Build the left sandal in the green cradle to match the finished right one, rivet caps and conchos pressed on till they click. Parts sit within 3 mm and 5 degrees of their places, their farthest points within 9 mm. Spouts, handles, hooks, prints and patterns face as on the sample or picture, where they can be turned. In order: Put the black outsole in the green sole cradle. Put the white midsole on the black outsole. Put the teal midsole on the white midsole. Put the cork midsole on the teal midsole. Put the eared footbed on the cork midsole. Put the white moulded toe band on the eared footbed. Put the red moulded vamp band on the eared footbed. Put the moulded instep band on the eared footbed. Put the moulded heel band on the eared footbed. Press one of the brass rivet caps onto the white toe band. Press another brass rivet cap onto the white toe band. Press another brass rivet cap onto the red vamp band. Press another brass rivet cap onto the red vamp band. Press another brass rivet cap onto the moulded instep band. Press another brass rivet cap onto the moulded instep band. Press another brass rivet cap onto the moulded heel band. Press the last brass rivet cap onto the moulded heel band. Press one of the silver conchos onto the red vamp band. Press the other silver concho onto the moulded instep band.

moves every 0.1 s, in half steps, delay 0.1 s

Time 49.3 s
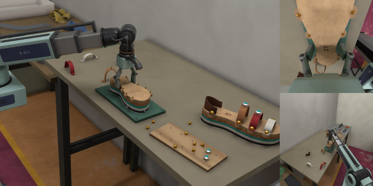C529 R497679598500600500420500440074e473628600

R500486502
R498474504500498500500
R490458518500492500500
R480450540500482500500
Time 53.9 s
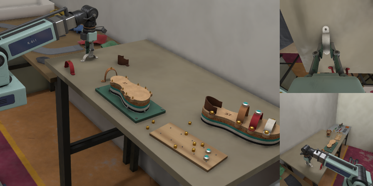C529 R445689699500600500565500424020e427637682

hold
hold
R504490494
R510480484
R524470458
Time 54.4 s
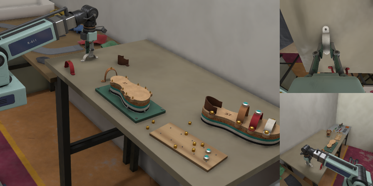C529 R445689699500600500565500424020e427637682

R539468430
R551466405500502500500
R559466393
R563468387
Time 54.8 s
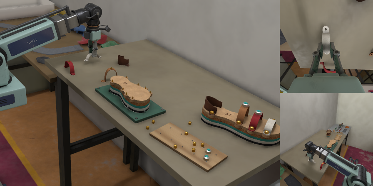C529 R452683687500600501565501424020e432633674

R563470385498502500500
R565470385
R563470385498502500500
R565472385
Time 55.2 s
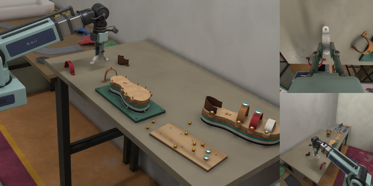C529 R463677667499600501564501423020e441628658

R565472385498502500500
R565474385
R563474385
R563474385498502498500
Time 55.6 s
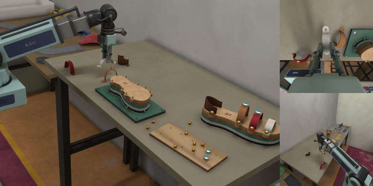C529 R473673650499600501564501423020e450624642

R563474385
R565476385
R565476385498502500500
R565476383
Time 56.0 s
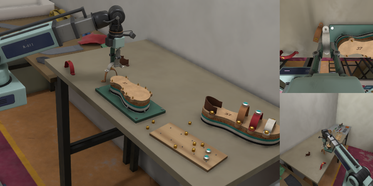C529 R485668628500600500563501422020e460620626

R565476385500502500500
R565478385500502500500
R565482385
R565484383498502500500
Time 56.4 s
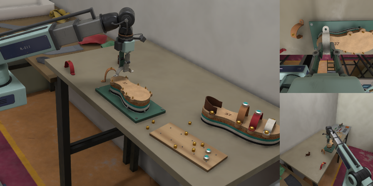C529 R495665610499600501562501422020e471616610

R563486383
R565490383498502498500
R563496385
R557508395
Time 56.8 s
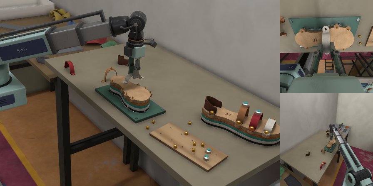C529 R507662588500600500561501421020e482613593

R547520413500502500500
R531528444
R518528470
R508520488
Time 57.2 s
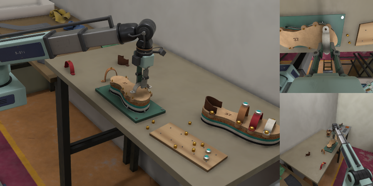C529 R514665574499600501561501420020e491615579

R502510496
hold
hold
R500504500498500500500
R500510500
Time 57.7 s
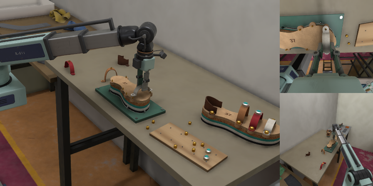C529 R515667573500600500560500420020e492617578

R500516500
R500518500
R500518500
R500516500
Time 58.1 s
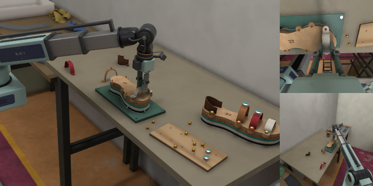C529 R515669573500600499560500420020e492619578

hold
hold
R500504500500500500510
R500504500500500500509
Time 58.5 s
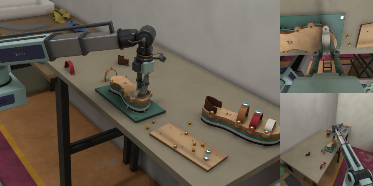C529 R515671573500600500560500420020e491620578

hold
hold
R500498500
R500488500
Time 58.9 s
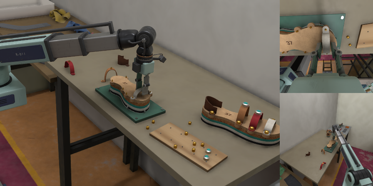C529 R515671573500600500560500420029e491621578

R498474502500498500500
R486460510500488500500
R468454520500474500500
R442464539500452500500
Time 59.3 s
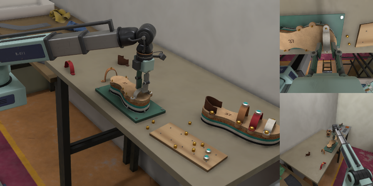C529 R515668573500600500562500421029e491618579

R423482553500434500507
R409498563500422500500
R405506565500420500500
R405512563500418502500
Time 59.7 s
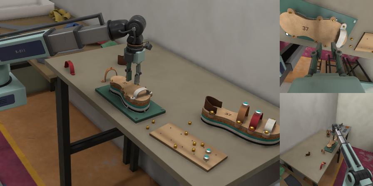C529 R505663580500600500581500441029e480614586

R405516563500418502500
R405520565500418502500
R403522565502418500500
R405528563502418500500
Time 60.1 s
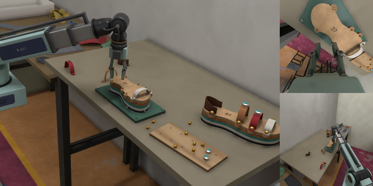C529 R487666592500600499600500492036e463617595

R409534561502422500500
R423542553500432500500
R438546543500446502500
R460544526500466502500
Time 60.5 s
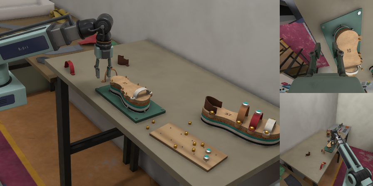C529 R471671603500600500593500537036e447623604

R478534514500482502500
R492520504
hold
R500504500
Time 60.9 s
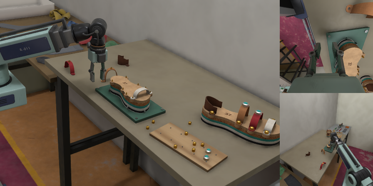C529 R466678606499600500586501552036e442628607

hold
hold
hold
B500507500
B500518500
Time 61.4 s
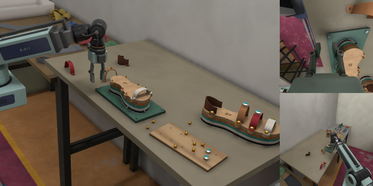C529 R466678606499600500586501551036e442629607

B500531500
B501543500
B501553499
B500561499
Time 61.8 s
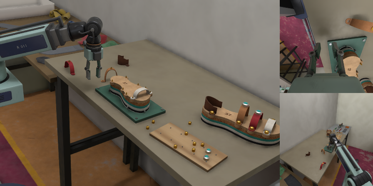C529 R459678615499600500586501551036e435629616

B500565499
B501567500
B501566500
B500562500
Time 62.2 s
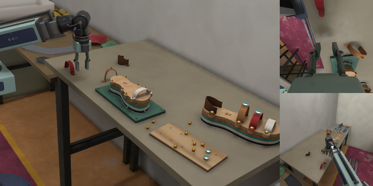C529 R443678636499600500586501551036e419629637

B500556499
R502500498 B501547499
B501536500
B500524500
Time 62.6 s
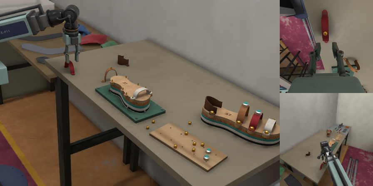C529 R429678655499600499586501551036e405629656

B499512500
hold
hold
hold
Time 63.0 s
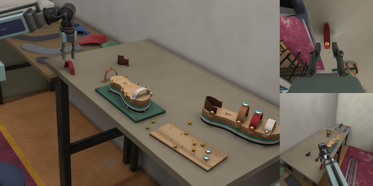C529 R424678661500600499586501551036e401629661

hold
hold
hold
R500508502
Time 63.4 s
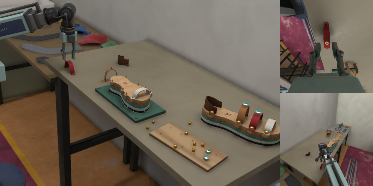C529 R425678660499600500586501551036e401629661

R500518502
R502528502500498498500
R502532502
R500528502
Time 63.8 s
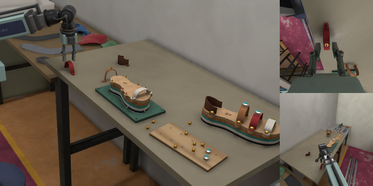C529 R425681661500600500586500551036e401631661

R500522500
R500512500
hold
hold
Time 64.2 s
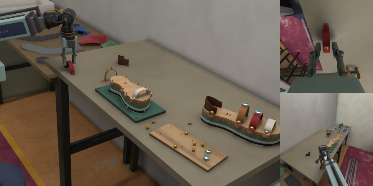C529 R425685661500600500586500552036e400634662

R500500500500500500479
hold
hold
hold
hold
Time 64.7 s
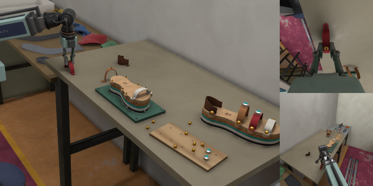C529 R425685661500600500586500552020e400634662

hold
R504488498500504500492
R510476496500512500500
R528460486500530500500
